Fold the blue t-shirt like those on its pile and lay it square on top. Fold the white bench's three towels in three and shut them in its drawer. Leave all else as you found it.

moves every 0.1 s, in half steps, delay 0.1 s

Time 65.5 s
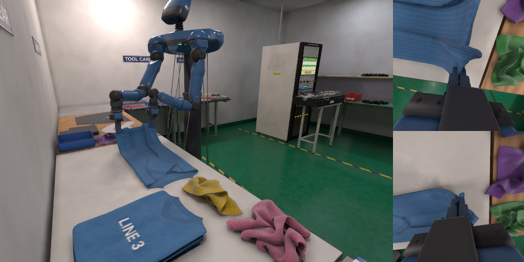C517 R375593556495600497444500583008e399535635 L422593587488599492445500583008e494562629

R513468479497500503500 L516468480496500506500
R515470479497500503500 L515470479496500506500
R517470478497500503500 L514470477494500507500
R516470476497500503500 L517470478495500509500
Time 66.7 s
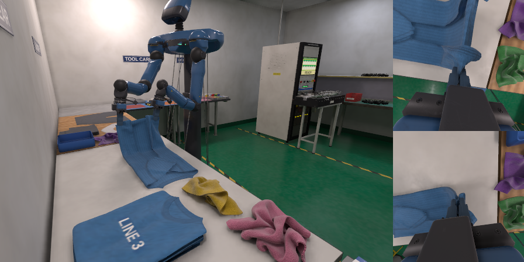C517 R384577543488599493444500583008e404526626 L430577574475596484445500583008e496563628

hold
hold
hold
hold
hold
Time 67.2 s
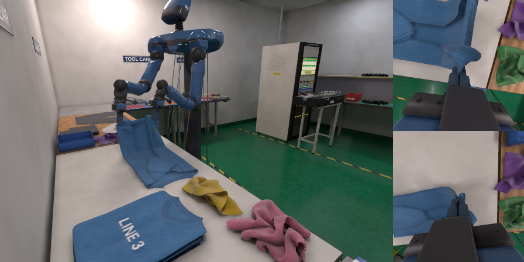C517 R384577543488599493444500583008e404526626 L430577574476596484445500583008e496563628

hold
B501502500
B503509500
L502500499 B507519500
B511529500
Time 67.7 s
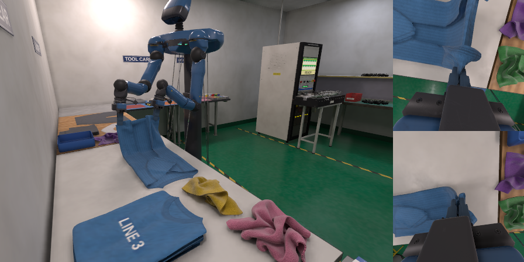C517 R385577541489599492444500583008e405526624 L431577572476596483445501583008e497563627

B514539500
B516547500
B519552500
B521556500
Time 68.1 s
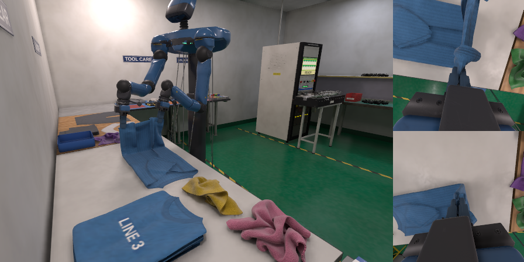C517 R396577524488599492444500583008e415526610 L443577555476596484445500583008e507563612

B522559500
B522560500
B521559500
B520557501
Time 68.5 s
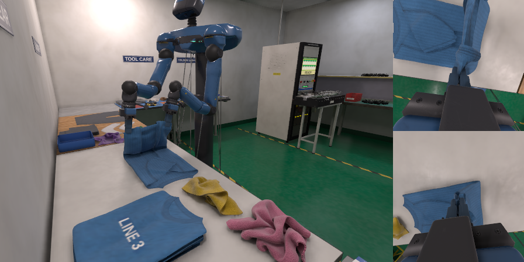C517 R412577501488599492444500583008e430526587 L458577532476596484445500583008e522563589

B519552501
B517546500
B514539500
B510530500
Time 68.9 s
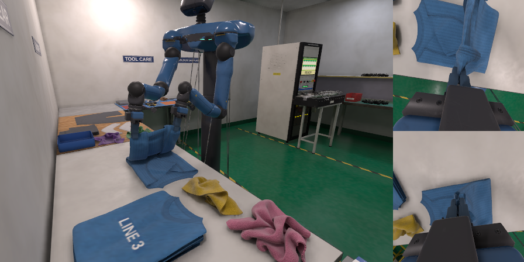C517 R426577480488599493444499583008e444526565 L472577511475596484445500583008e536563568

B507520500
B504509500
hold
hold
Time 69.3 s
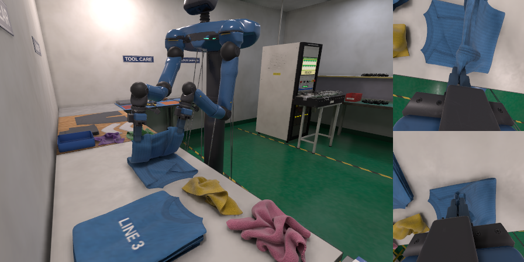C517 R430577473488599493444499583008e450526557 L477577504475596484445500583008e542563559

hold
hold
hold
hold
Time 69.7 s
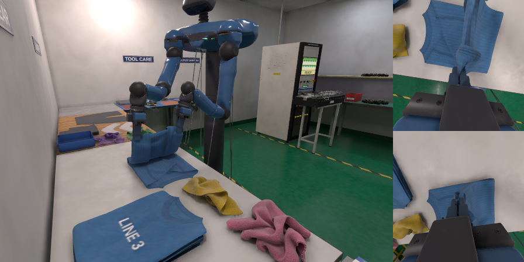C517 R429577475488599492444500583008e450526557 L476577506476596483445500583008e542563560

hold
hold
hold
hold
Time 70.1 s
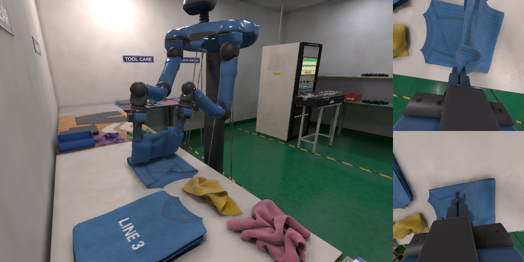C517 R430577474488599493444500583008e450526557 L476577505476596484445500583008e542563560

hold
R502502499 L501502497
R506510493498500501500 L505510491501500497500
R511520485496500500500 L512518486504500494500
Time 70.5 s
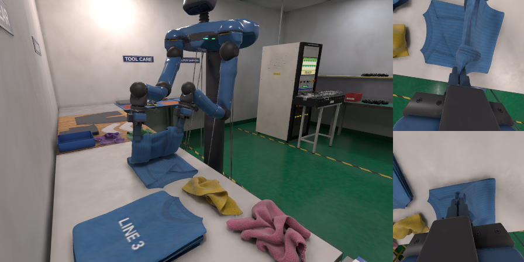C517 R430577474488599492444500583008e450526557 L476578505476596484445500583008e542563560

R512524482495500498500 L513524484506500493500
R512524482 L512524482504500494500
R512524482496500500500 L513524479504500494500
R511522480496500500500 L514524481504500494500
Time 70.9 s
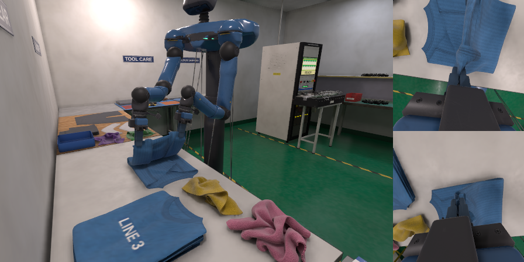C517 R433583470489599490444503583008e451523555 L479583501481597487445500583008e541562558

R512524482495500498500 L512522482504500494500
R513522484495500498500 L511520485504500494500
R507514491 L509514490
L503504497
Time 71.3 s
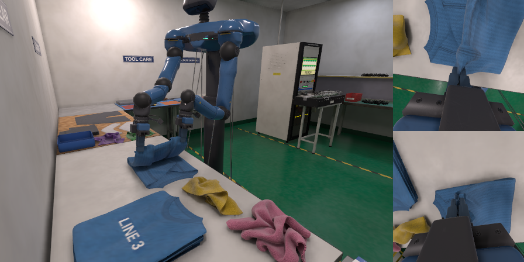C517 R435588466490599487444506583008e452520553 L482588497485598490445500583008e540562556

hold
hold
hold
hold
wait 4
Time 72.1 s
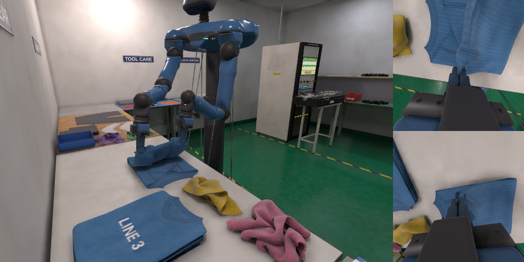C517 R435588466490599486444506583008e452519552 L482588497485598490445500583008e540562556

hold
R499500503 L499500503 B501501500
R498500505 L498500505 B502502501
R497500508 L497500508 B502503501
R496500510500502500500 L498500510 B503504501
R495498513 L497498512 B504504501
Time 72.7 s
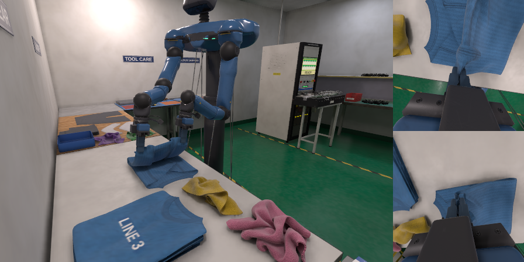C517 R435588466490599486444506583008e452521553 L482588497485598490444500583008e541562556

R494498516 L495498515500502500500 B505505502
R493502518 L493500518 B505506502
R492500521 L492500521 B506507502
R490500522500502500500 L492500521 B507508503
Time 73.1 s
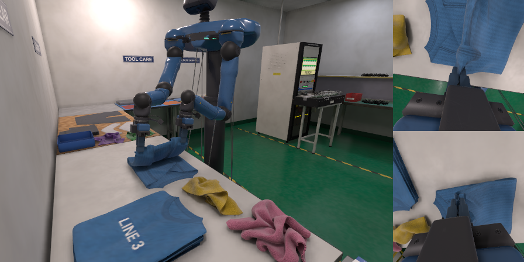C517 R435588466490599486444506583008e452527553 L482588497485598490445500583008e543562554

R489500524 L492498523 B508508503
R489500526 L490500524502502499500 B508509503
R488500529 L489500526 B508510503
R487500531500502500500 L490500528500502500500 B509510504
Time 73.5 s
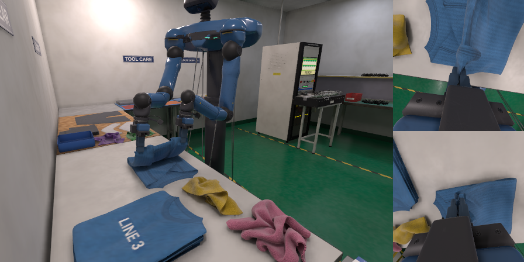C517 R435588466490599486444506583008e453533553 L482588497486598490445500583008e545563551

R487500531 L491500530 B510510504
R488500533500502500500 L489498531501502502500 B510511504
R486500534 L485498532 B510512503
R486500534500502500500 L488500533 B510512504
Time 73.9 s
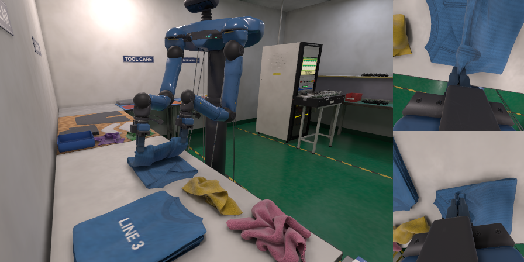C517 R435588466490599486444506583008e455539552 L482588497485598490445500583008e548563547

R487500536 L488500533500502500500 B511512504
R485500537501502502500 L486500534 B511512504
R483500537 L486498534 B511512504
R485500537500502500500 L486498534502502499500 B511512504
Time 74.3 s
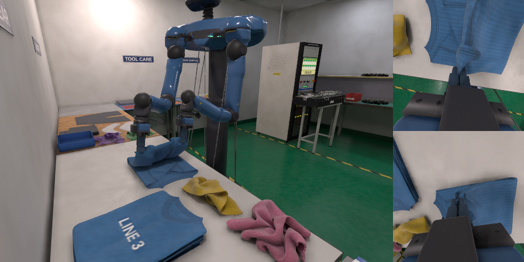C517 R435588466490598486444506583008e456544551 L482588497485598490444500583008e552563542

R485500537 L486500534 B511512504
R484500535500502500500 L488500533500502500500 B511512504
R487500536 L488500533 B511512504
R487498536 L488500533501502502500 B510512504
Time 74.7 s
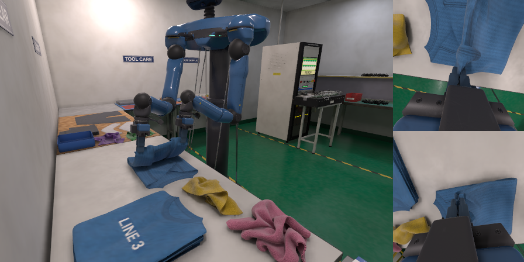C517 R435588466490598486445506583008e458549550 L482588497486599490444500583008e555563536

R486498534500502500500 L488500533 B510512504
R485500532 L489498531500502500500 B510511504
R487500531 L488498529500502500500 B510510504
R487500530500502500500 L488500529 B509510503
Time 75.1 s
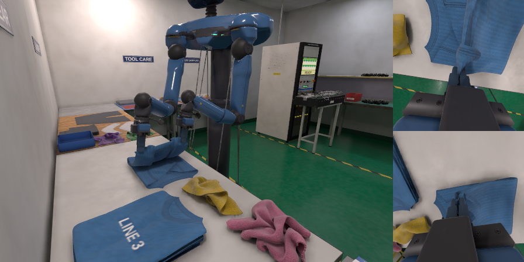C517 R436588466490598486444506583008e460552549 L482588497486598490444500583008e558563531

R487500530 L490500528 B509510503
R489498526 L491498525500502500500 B508509503
R491500525 L492498523 B507508503
R492500523500502500500 L492500521 B506507502
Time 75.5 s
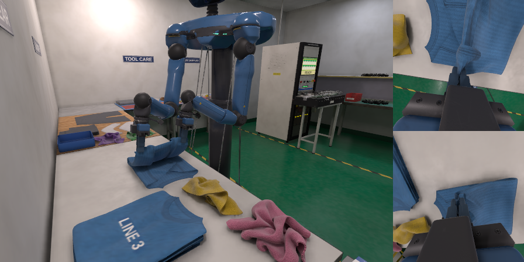C517 R435588465490598486444506583008e461555547 L482588496486598490445500583008e560563526

R492500521 L493500520 B506507502
R493498518 L493498518 B506506502
R494498516 L493498514503502501500 B505505502
R495500513 L496500510 B504504502
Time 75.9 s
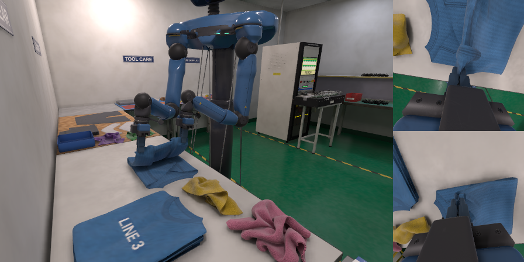C517 R436588466490598486444506583008e463556546 L482588497486598490444500583008e561563522

R496500510 L498500510 B503504501
R497500508 L498500510 B502503501
R498498505500502500500 B502502501
R499498503 L499498503
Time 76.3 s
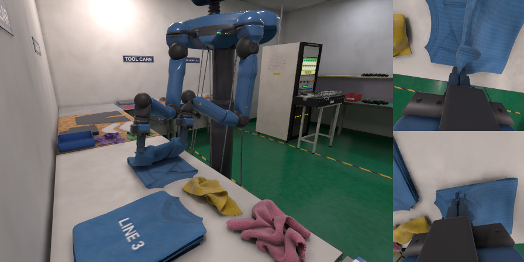C517 R436588465490598486444506583008e464557546 L482588496485598491445499583008e562563520

hold
hold
hold
hold
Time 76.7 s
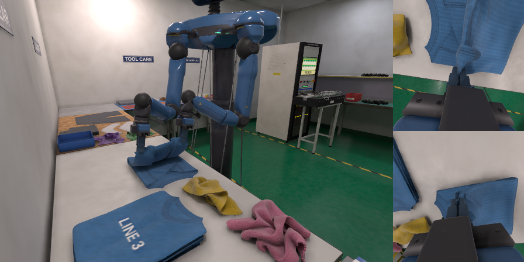C517 R435588465490599486445506583008e464557545 L482588496485598491444499583008e561563520

hold
hold
hold
R505516491507500501500 L505516491506500499500
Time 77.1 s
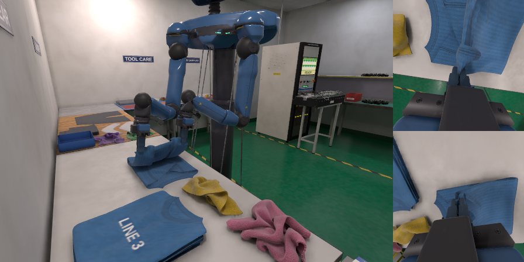C517 R436588465490599486445506583008e464557545 L482588496485598491444499583008e561563520

R513530484514500503500 L513530484513502499500
R516534480516502502500 L515536479513502501500
R513534479516502502500 L513534479513500501500
R512534482516500502500 L513532484513500501500
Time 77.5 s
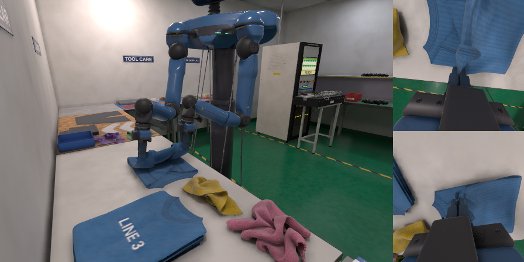C517 R438595462489599496445497584008e464555540 L484595493486599500445492583007e563563520

R509532485516500502500 L511532485513502501500
R510530487516500502500 L510532487515502500500
R508528488516500502500 L508530488513502501500
R508528488514502503500 L508528488512500503500
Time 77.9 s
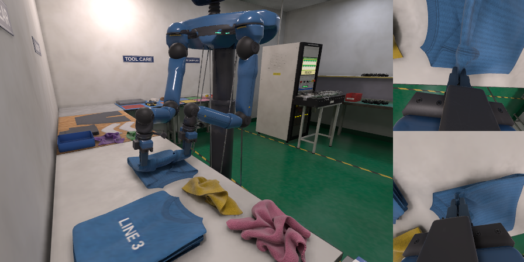C517 R440602458487599509445485582008e464551532 L487602489486598511446483582007e564563520

R509528490513502505500 L508526488512500503500
R508526492513500505500 L507526491512500503500
R507524491511500506500 L506526493513500505500
R507526491511500506500 L506526493513502505500
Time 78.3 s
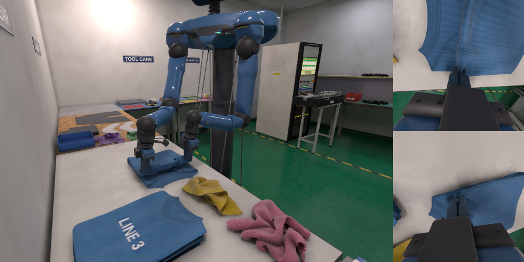C517 R442608456484597520447475581008e464546524 L488608487483596520447474580007e564563520

R505526491513500505500 L505524491511502506500
R503524492513500505500 L504524494511500506500
R504520494510500504500 L505522496510500504500
R502510499506500504500 L503510497508500503500
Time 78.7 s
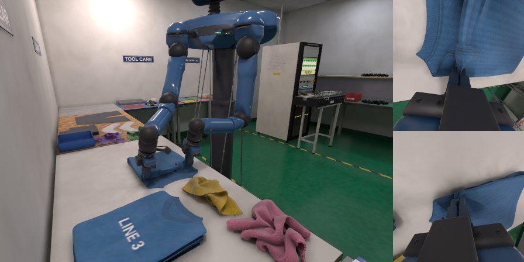C517 R443614454480593529448464578008e465537514 L489614485479593529449464578007e563563519

R501502502503500501500 L500502500
hold
hold
hold
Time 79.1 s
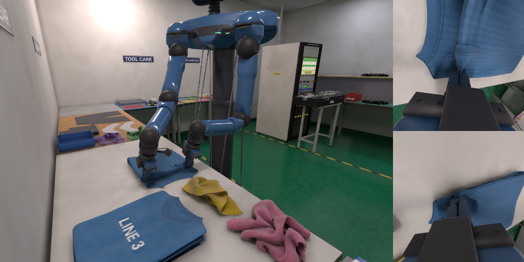C517 R443615454479593531448462577008e465534510 L489615485479593531449462577007e563563519

hold
R501500497497500499507 L501500497497500497508
R503500497497500497523 L503500497496500495523
R504498494496500495500 L505498496497500497500
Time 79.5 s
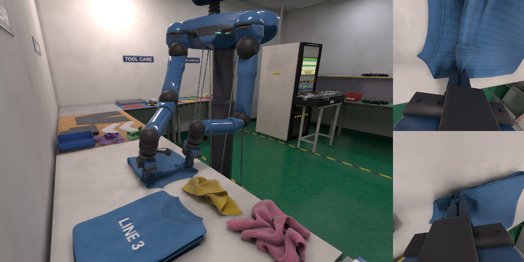C517 R443615454480593530448464577008e465534511 L490615485480593530448464578007e563563519

R505498491494500496538 L506500493495500498539
R507500491495500498500 L507500491495500498500
R509500490494500496500 L508498488494500496500
R510500487491500493500 L509500485491500493500
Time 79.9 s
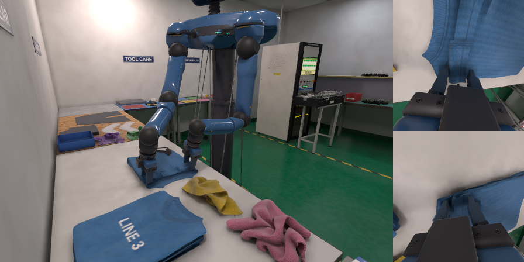C517 R444615452482595526447468579046e465535512 L491615483482595526448468579046e563563519

R509502485485500491500 L509502485487500490500
R511504485485500489500 L511502485485500489500
R514502481485500489500 L514502481482500488500
R515502479483500490500 L515504479484500487500
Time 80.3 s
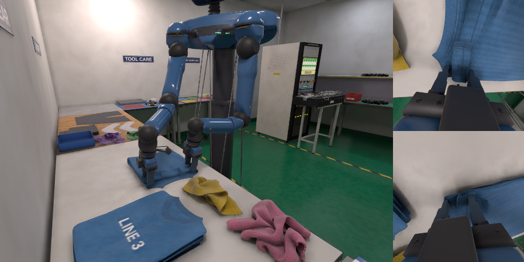C517 R447616448489598516445481581046e464538515 L493615479489598516446480582046e563563519

R517502478485500489500 L517502478485500489500
R520502474488500492500 L520502474488500492500
R520500470491500495500 L520502470491500495500
R521500467493500494500 L521500467494500496500
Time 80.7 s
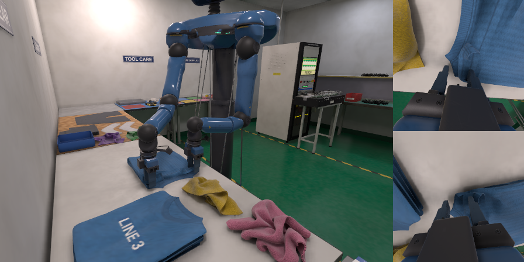C517 R451616443496600506445493583046e464540517 L497616474496600506445493583046e563563519

R521500467494500496500 L522498469494500496500
R520498474494500496500 L518498475494500496500
R513498484494500496506 L513500484494500496506
R504496494 L505496491
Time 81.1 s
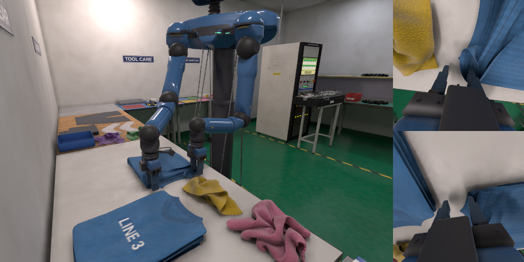C517 R455616436499600501444498583046e465536512 L501616467499600502445498583046e563563518

R501490497497500499512 L502492499497500499512
R498484501 L499484503
R498480505500500500506 L497478503500500500506
R496474506 L496472506
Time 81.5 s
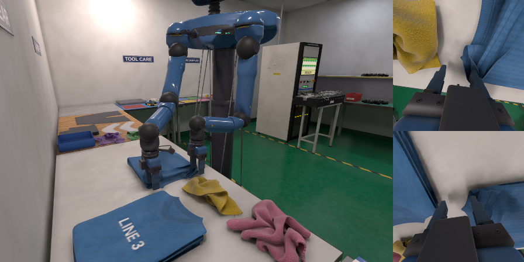C517 R455613436500600500444500583063e465537513 L502613467500600500445500583064e563563519

R495468509500500500506 L495468509500500500506
R493464514 L492466512
R491464515 L491466515
R493478509 L493478509
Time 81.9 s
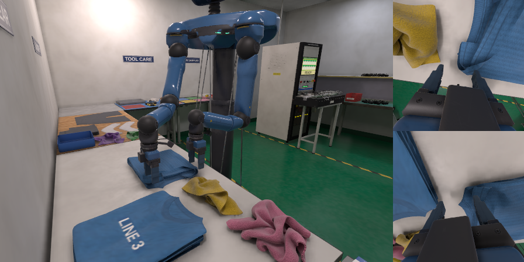C517 R453606438500600499444500583070e465540517 L500606469500600500445500583070e562563518

L497492503
hold
hold
hold
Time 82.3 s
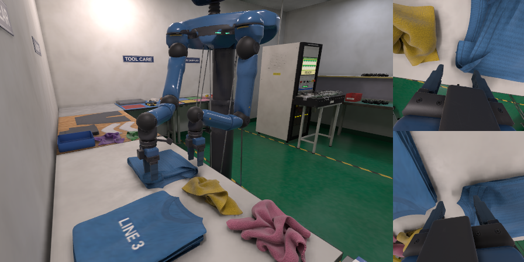C517 R453605439500600500444500583070e465541518 L500604470500600500445500583070e562563518

hold
hold
hold
hold
R499500522500486500500 L506500499
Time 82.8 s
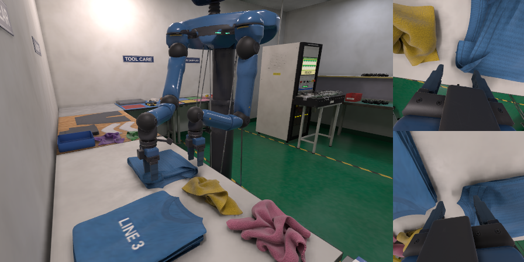C517 R453604439500600500444500583070e465541518 L500604470500600500445500583070e561563518

R498500546497472499500 L511500500499500503504
R497500555496466500500 L511498500498500505500
R497498554494466501500 L512498502497500503505
R497500549496466500500 L511500500497500503500
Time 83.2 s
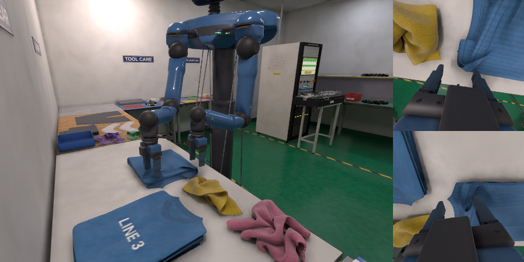C517 R453604448500600497428502570070e465548527 L502604470498600499445500583070e563563519

R498502546496466500500 L513500499497500503507
R498502542496468500500 L513500499497500503500
R499502539497468499500 L510500498497500503509
R499502539497466499500 L511500500497500503500
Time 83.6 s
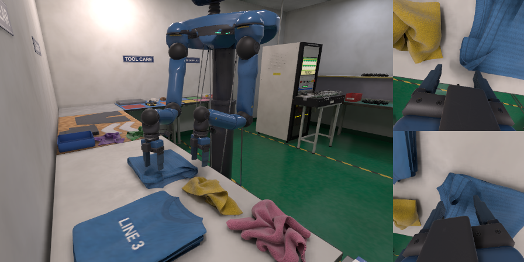C517 R452605458502600493413505549070e466555539 L504604470495600497445500583079e566563522

R499502539496466500500 L513500501497500503500
R500502535496466500500 L513498499497500503500
R501502532496466500500 L511498500497500503504
R502502530496468500500 L511500500497500503500
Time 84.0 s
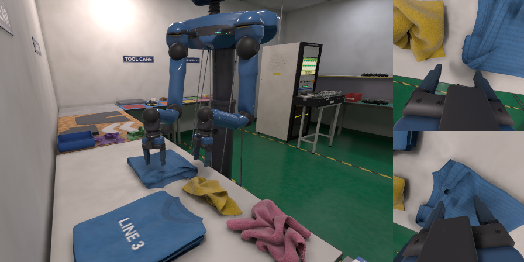C517 R452605467504599491403506524070e467558548 L507604469492600495445500583083e569563524

R503502527496468500500 L510500498498500505500
R501502523496468500500 L511500500498500505500
R503504523496468500500 L511500500497500503500
R505514522496472500500 L506500499
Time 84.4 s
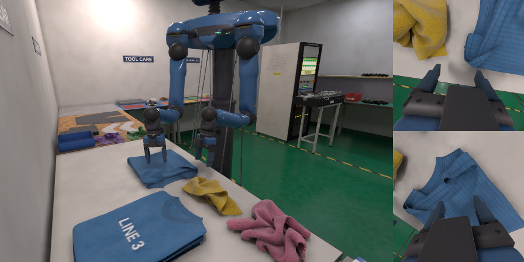C517 R453606472507599488400507499070e468560555 L509604469489599493445500583083e572563527

R504526520494476501500
R503538518494478501500
R504544516494478501500
R505540511493478499500
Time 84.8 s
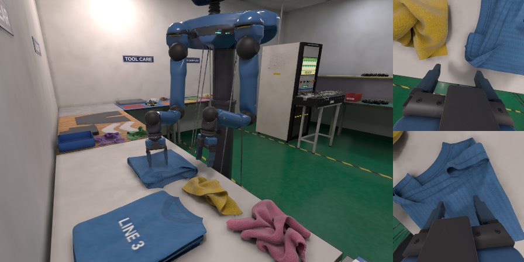C517 R454612477509599486402506479070e469562561 L510604469488599492445500583083e573562528

R503530507493480499500
R502516504496488500500
R504506498498496501500
R506502493
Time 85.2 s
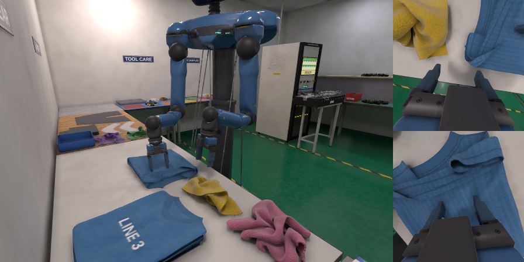C517 R454618478512598483406506467070e470562565 L510604469488599492445500583083e573562528

R508500488
R510500483
R513502479
R515502479
